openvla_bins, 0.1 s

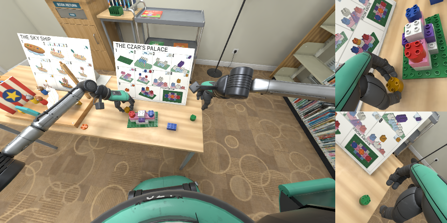R 152 -41 494, -2 58 82, -5 -82 58, 43, tips 15 18 124, 24 76 126, 7 76 125, -10 40 66, -21 39 59. L -229 -16 630, -1 59 81, -87 40 -30, 28, tips 15 -23 125, 24 -66 126, 6 -66 125, -10 -40 66, -21 -40 59. Base. Camera 530, 2 -58 -81

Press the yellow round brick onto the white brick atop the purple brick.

128 128 128 128 128 128 115 128 128 128 128 128 128 128 128 128 128 128 128 128 128 128 129 123 119 128 127 127 66 128 126 128 128 130 128 129 125 128 128 128 128 128 128 128 128 128 128
